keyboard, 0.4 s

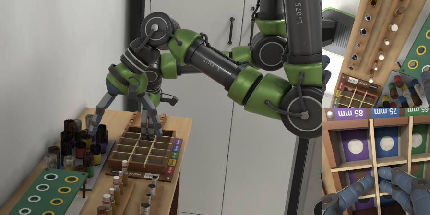R -7 640 1446, -2 99 -13, -14 -13 -98, 5, tips 0 -11 144, 12 11 147, -12 11 147. L -57 453 1043, 0 100 0, -99 0 -13, 126, tips 0 75 145, 12 -74 147, -12 -74 147. Base. Camera 675, 2 36 93, 100 -5 0

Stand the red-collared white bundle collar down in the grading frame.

R> a39 r19 s28 z4 thumb 0 -2 1 index 0 1 0 middle 0 1 0
